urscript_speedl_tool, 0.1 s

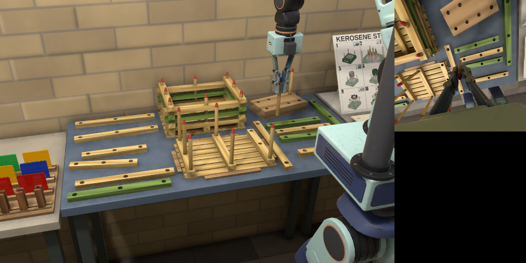R 268 546 1205, 0 100 1, 97 -1 23, 11. Base. Camera 726, 0 51 86, 100 1 0

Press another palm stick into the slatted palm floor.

speedl(in_tool([-0.163, -0.163, 0.037, 0.00, 0.00, 0.00]), a=5)
rq_move(255)
set_base([0.000, 0.000, 0.00])
